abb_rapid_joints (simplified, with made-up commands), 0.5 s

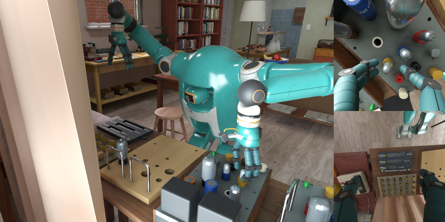R joints 19 128 37 110 133 -99 -46, 363 -299 320, 0 0 -100, 0 100 0, 126, tips 0 -75 146, 12 74 147, -12 74 147. L joints 93 98 -66 112 -83 84 -89, 463 380 105, 3 3 -100, -60 -80 -5, 46, tips 0 32 145, 12 -31 147, -12 -31 147. Torso joints 386. Base. Camera 1058 603 520, -70 -61 -36, -66 75 1
T_ROB_R: MoveAbsJ [19.5,127.7,37.1,110.4,133.3,-98.6,-45.8], v10, fine, tool0;
T_ROB_R: g_MoveTo 126.1;
T_ROB_R: Set_thumb [0.0,-74.9,145.6];
T_ROB_R: Set_index [11.5,73.6,146.7];
T_ROB_R: Set_middle [-11.5,73.6,146.7];
T_ROB_L: MoveAbsJ [93.1,97.9,-65.6,112.2,-82.6,83.7,-89.0], v10, fine, tool0;
T_ROB_L: g_MoveTo 46.2;
T_ROB_L: Set_thumb [0.0,31.9,145.3];
T_ROB_L: Set_index [11.5,-31.5,146.8];
T_ROB_L: Set_middle [-11.5,-31.2,146.7];
Set_torso [385.6];
Set_base [0.0,0.0,0.0];

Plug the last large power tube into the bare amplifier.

T_ROB_R: MoveAbsJ [19.3,127.7,37.0,110.5,133.3,-98.5,-45.9], v10, fine, tool0;
T_ROB_L: MoveAbsJ [105.1,85.8,-61.9,108.4,-79.6,97.2,-77.5], v300, fine, tool0;
T_ROB_L: g_MoveTo 48.1;
T_ROB_L: Set_thumb [0.0,32.8,145.2];
T_ROB_L: Set_index [11.5,-32.3,146.8];
T_ROB_L: Set_middle [-11.5,-32.1,146.6];
